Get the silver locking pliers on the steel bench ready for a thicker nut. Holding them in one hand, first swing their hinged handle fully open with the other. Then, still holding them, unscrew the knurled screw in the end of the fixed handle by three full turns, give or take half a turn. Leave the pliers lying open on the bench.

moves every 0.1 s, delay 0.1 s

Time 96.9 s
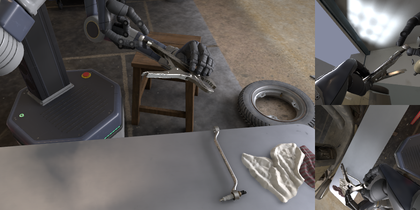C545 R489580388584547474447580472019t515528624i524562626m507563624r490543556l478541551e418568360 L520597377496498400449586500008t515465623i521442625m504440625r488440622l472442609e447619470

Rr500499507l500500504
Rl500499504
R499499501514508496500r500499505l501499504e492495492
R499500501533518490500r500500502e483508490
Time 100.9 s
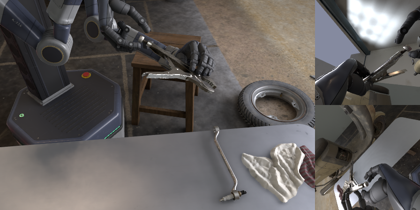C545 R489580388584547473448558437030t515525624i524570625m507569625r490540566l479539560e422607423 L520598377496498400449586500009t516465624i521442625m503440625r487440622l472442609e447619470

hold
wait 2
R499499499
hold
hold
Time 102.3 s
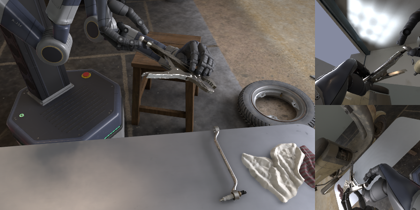C545 R489580388585546474449557436017t515530624i524562626m507561626r490540566l479539560e421608424 L520597377496498400449586500009t516465624i521442625m503440625r487440622l472442609e447619470

Rt500504501 Lt503479492i499509497r500502500
hold
Rt500503500
Rt501505498i499496499m499496498l500500499
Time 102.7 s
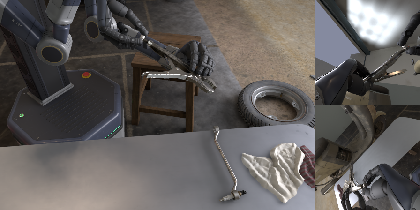C545 R489580388585546474449557436010t515532625i524558626m507557626r490540566l479539560e421608424 L520598377496498400449586500009t515465624i521442625m503440625r487440622l472442609e447619470

R499499500497499500500t501510496i498494498m499494497r500500497l501500497
R499499500480490505500t501510496i498493497m499494497e483512502 Lt504480493r500503499
R499499500462480511500t501512496i498493497m500495498r500500497l501501497
R499499501454475514500t501513496i499493497m500495498r500500497l501500498
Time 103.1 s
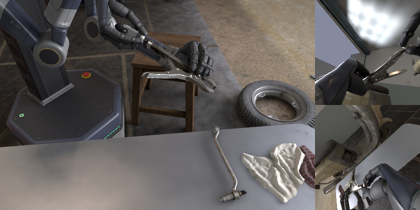C545 R489580388585546474454540421007t515534624i524556625m506555625r490540563l479539557e418610424 L520597377496498400449586500009t515465624i521442625m503440625r487440622l472442609e447619470

R498499500453474515500r500500497l500500498 Lt503481493i500508497
R499499501453474514500r500500497l500500498 Lt503482493
R499499501453474514500r500500497l500500498
R499499501453475514500i498493498l500501498 Lt503483493
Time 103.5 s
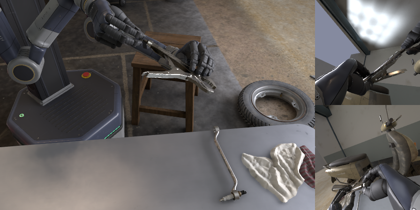C545 R489580388585547474490468406007t515534624i524556625m506555625r490540560l479540554e397621417 L520598377496498400448586500009t515465624i521442625m503440625r487440622l472442609e447619470

R499499501455475513500r500501498l500501498
R499500502463479510500 Lt503481493
R498499501472484508500 Lt504478491i499509496m501502499
R499499500476487507500t500513496r499501499l500501499 Lt504477491r501503499
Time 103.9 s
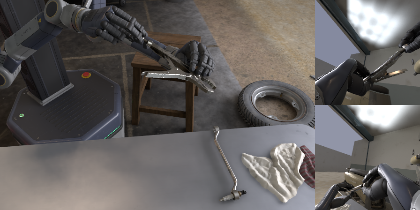C545 R489581388584548474530420448007t515534624i524556625m506555625r491541558l479541552e374625417 L520597377496498400449586500009t515465624i521442625m504440625r487440622l472442609e447619470

R499499500477488506500 Li499510496
R499499500479489506500 Lt504475489i500511496m500503499
R499499499481490505500r500501499 Lt504474489
R499499500482490505500
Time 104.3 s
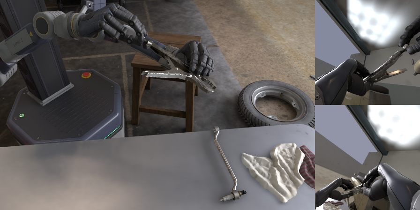C545 R489580388584547474542412478007t515534624i524556625m506555625r490542557l478542551e372625418 L520597377496498400449586500008t515465623i521442625m504440625r488440622l472442609e447619470

R499499500483490506500
R499499501482490506500 Lt504476490
R500499501479488506500 Lt504477491i499510496m500502499
R500500502475486508500
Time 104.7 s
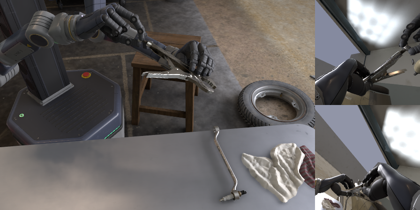C545 R488580388584547474552415513007t515534624i524556625m506555625r490542556l478542551e374625417 L520597377496498400449586500008t515465624i521442625m504441625r488440622l472442609e447619470

R499499502472484508500 Lt504478491
R499499502468482509500
R500499501460478512500
R500499501455475514500
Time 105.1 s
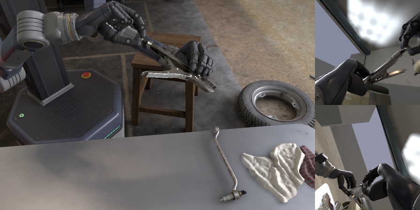C545 R488580388584547473553437557007t515534624i524556625m506555625r490542556l478542551e381624412 L520597377496498400449586500008t515465624i520442625m504440625r488440622l472442609e447619470

R499499500453475515500
R499499501453475515500
R499499501454475515500
R499499500454475515500
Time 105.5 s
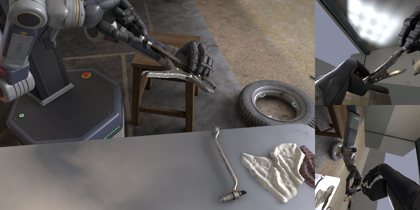C545 R489580388585546473528504596007t515534624i524556626m506555625r490542556l478542551e397616392 L520597377496498400449586500008t515465624i520442625m504441625r488440622l472442609e447619470

R499499500453475515500
R499499501453475515500e524457462
R500498502454475515500e514447454
R500498501454475515500e507433449
